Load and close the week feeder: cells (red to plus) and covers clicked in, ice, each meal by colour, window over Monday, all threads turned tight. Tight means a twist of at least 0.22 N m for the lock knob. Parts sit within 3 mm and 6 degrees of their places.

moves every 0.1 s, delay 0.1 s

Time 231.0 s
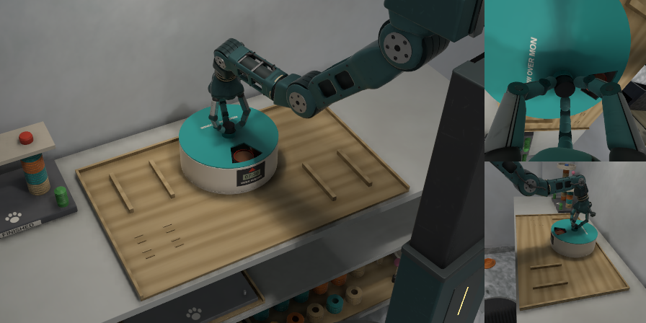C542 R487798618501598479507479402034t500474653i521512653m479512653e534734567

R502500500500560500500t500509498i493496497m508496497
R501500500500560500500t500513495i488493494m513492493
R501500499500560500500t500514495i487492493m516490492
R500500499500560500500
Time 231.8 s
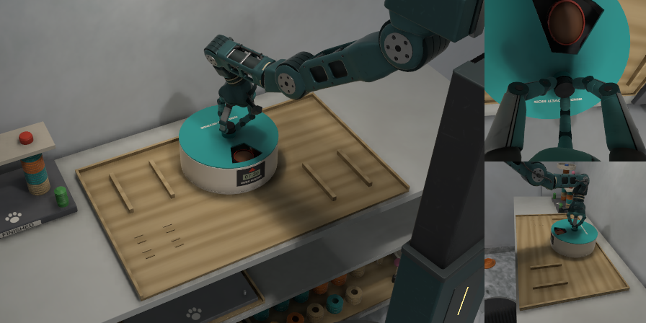C542 R487798618480598503403479515031t500475652i519511651m480512652e528723574

R500500499500560500500t500513495m514490493
R500500499500559500500i488493495m514490493
R500500499500559500500m514490493
R499501500500560500500m514490493
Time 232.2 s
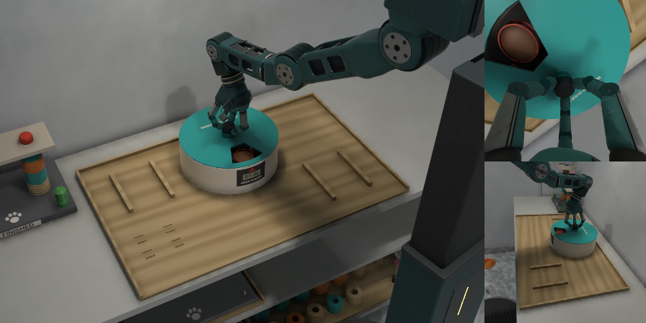C542 R487798618488598517442479579031t500475652i519511651m479512652e528722576

R499501500500560500500i488492494m514490493
R499500500500560500500t500512495m514490493
R499501500500560500500i488492494m514490493
R499501501500560500500m514490493
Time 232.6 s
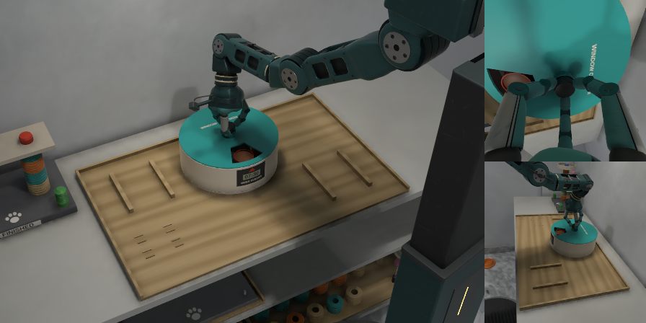C542 R487798618506598520525479595031t500476652i520511652m480512652e532726575

R500500501501560501500i488492494m514490492
R500501501501560500500i488492494m514490492
R500501501501560500500i488492494m514490493
R500501501501560500500i488492494m513490493
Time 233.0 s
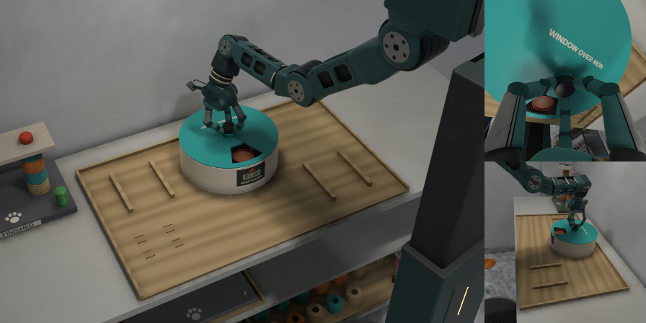C542 R487798618521598505593479529031t500476652i520511652m480512652e536732571

R501500501501560500500i488492494m513490493
R501500501501555500500i488492494m513490493
R500501501501535500500t500513495i488492495m513490493
R500500500i488492495m513490493
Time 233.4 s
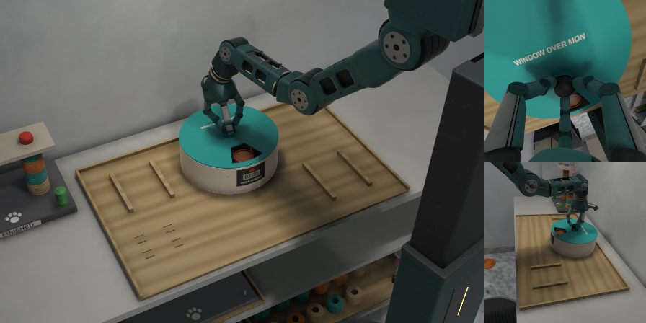C542 R487799618519598489587479457031t500475652i520511651m480512652e537735568

R500500500501502500500i488492495m513489493
Ri488492494m513489493
Rt500510496i491494496m510492495
R500500500501498499500t500503499i497498499m503497499
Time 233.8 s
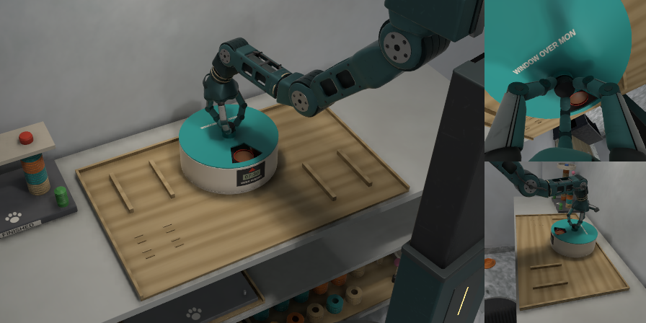C542 R487799618517598488582479447031t500475652i520511652m480512652e537735568

R500500500501493500500t500499500i501500500m499500500
R500500500500475500500t500499500
R500500499500455499500t500498500i501501500m499501500
R500500499500444500500t500498500i502501500m498501500
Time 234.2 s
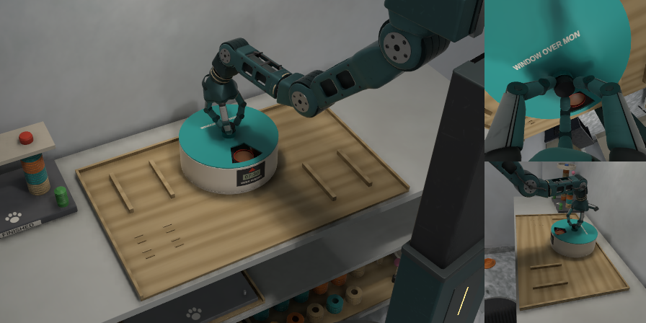C542 R487798618520598493593479470034t500473653i521512652m479512652e537734569

R500500499499441500500t500496500i505503500m496502500
R500500499500440500500m496502500
R500499500500440501500
R501500500499441500500m498501500
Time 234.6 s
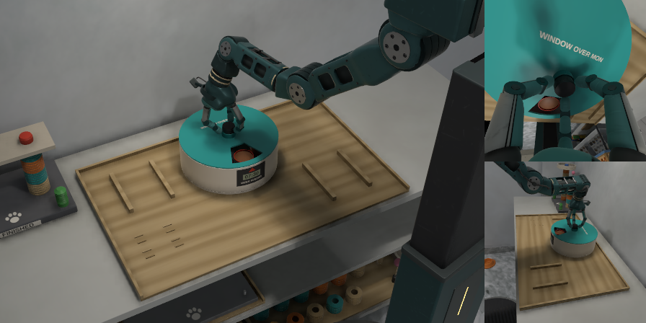C542 R487799618518598512582478553043t500469653i526515652m475514652e535731572

R501500500499441500500
R501500500500440500500
R502500500500440500500
R501499500500441500500
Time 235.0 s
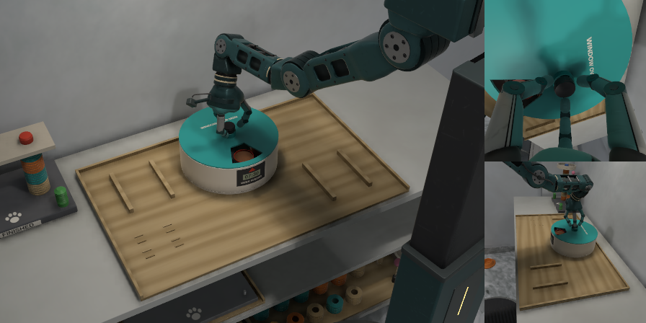C542 R487799618502598521510479597045t500469653i526515652m474515652e531725575

R501499500499440500500
R501500500499440500500
R500500501500441500500
R500500501500441500500
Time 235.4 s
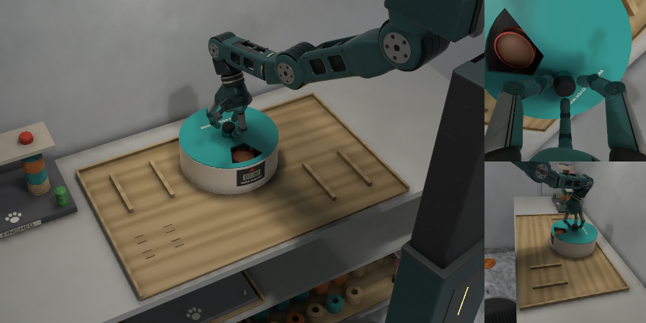C542 R487799618487598516438479576045t500469653i526515652m474515652e528722576

R500500500500440500500
R500500500500440500500
R500500501501440500500
R500500501501440500500
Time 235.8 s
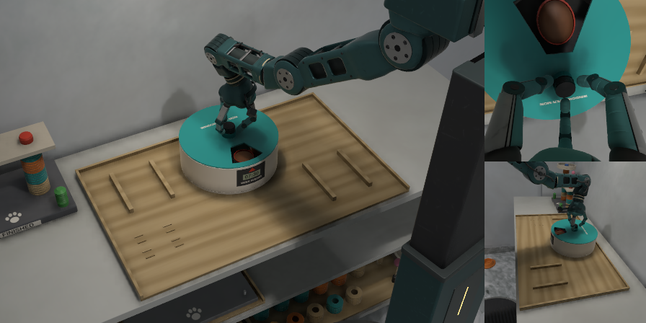C542 R487798618479598497403479488045t500469653i526515652m474515652e529726572

R499500501500441500500
R499500501500441500500
R499500500500441500500
R499500500500440500500
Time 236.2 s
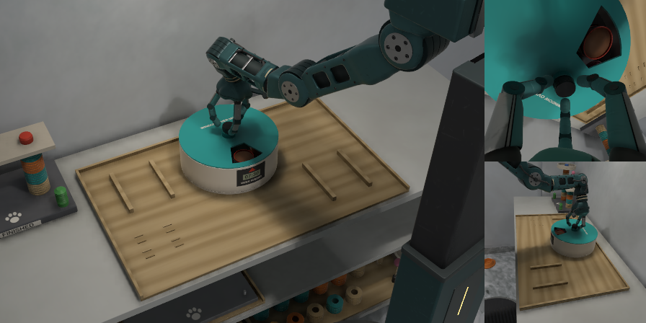C542 R487798618489598482449478417045t500469653i526515652m474515652e532731568

R499500500501440500500
R499500500501440500500
R499500500500445500500
R500500500500466500500
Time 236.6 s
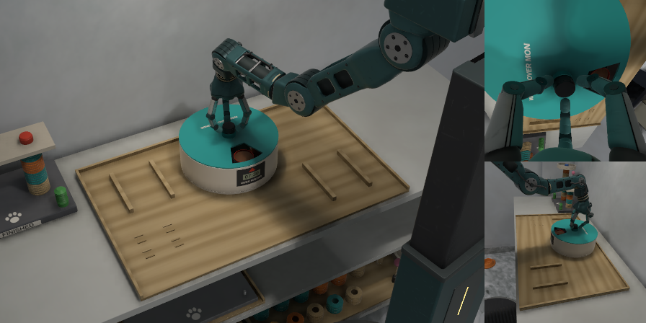C542 R487798618505598480523479405045t500469653i526515652m474515652e535734567

R501500501500488501500
R501500500
R500500500500500500500
hold
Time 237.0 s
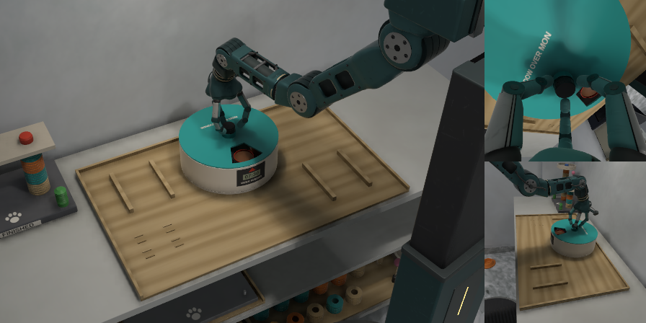C542 R487798618511598482550479416045t500469653i526515652m474515652e536735567

hold
R500500499500501500500t500503500i498499500m502499500
Rt500506500i496498500m504498500
R501500500500502500500
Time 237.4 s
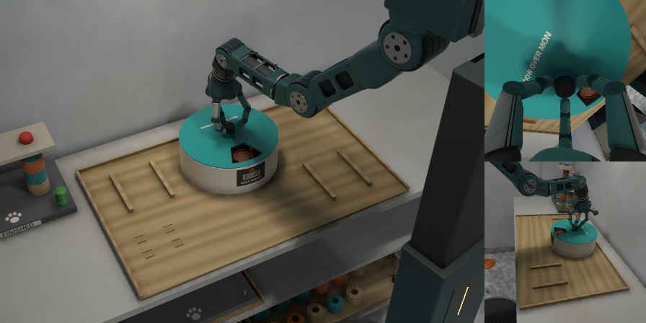C542 R487798618511598482550479416044t500470653i526515652m474515652e536735567

R501500500500506500500t500506500i496498500m504498500
R501500500500525500500t500506500i496498500m504498500
R501500500500545500500t500500499i496498500m504498500
R502501500500556500500t500503499i499500500m501499500
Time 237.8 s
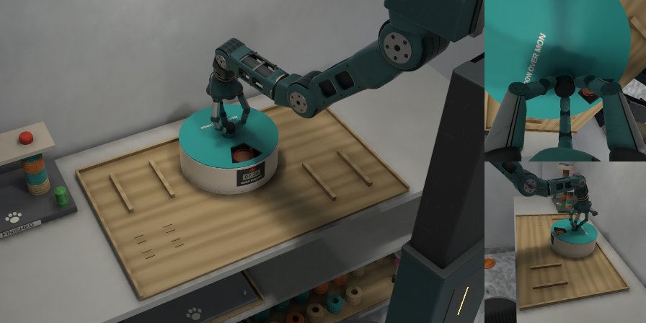C542 R487798618505598480527479406034t500475654i522513652m478513653e535734567

R502501499500559500500t500507497i494497497m506496497
R502500499500560500500t500512496i489494495m512493494
R501500499500560499500t500515494i486492493m516491492
R501500499500559499500
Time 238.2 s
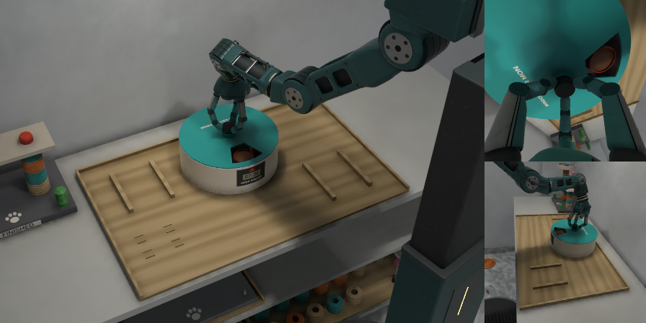C542 R487799618488598483444479420031t500476653i520512652m479512652e531731569

R501500499500560500500t500513495
R500500498500560500500
R500500498500559500500
R499500499499559500500
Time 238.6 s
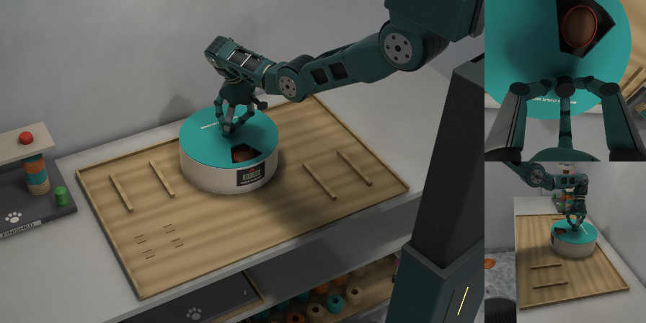C542 R487799618479598499402479493031t500477653i520511651m479512652e528725573

R499500499499560500500
R499500499500560500500
R499500500500560500500
R499500500500560500500
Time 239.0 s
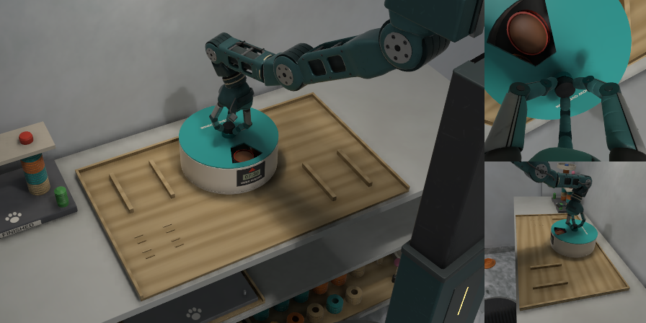C542 R487799618484598514426479564031t500477653i520512651m479512652e528722575

R499500500500560500500
R499500501500560501500
R499500501500559501500
R499500501500560500500
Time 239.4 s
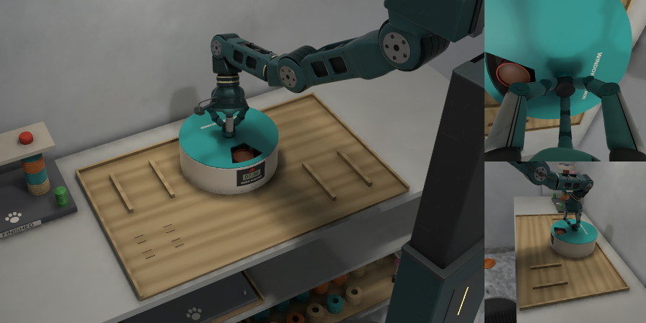C542 R487799618503598521515479597031t500477653i520512651m480512652e532726575

R499500502500560500500
R500500502501560500500
R500500502501560500500
R501500502501560500500
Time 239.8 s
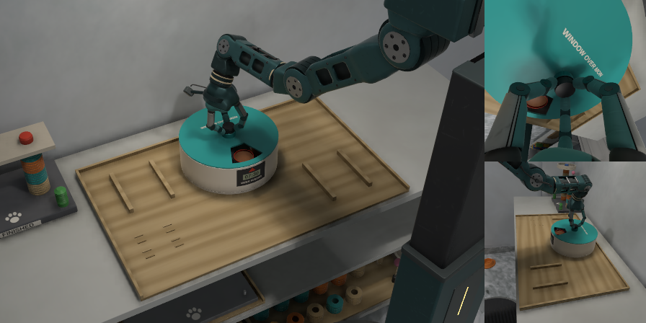C542 R487799618519598510585479549031t500477653i520512651m480512652e535731571

R501500502501560500500
R501500502501559500500
R501500501501555500500
R501500501501535500500
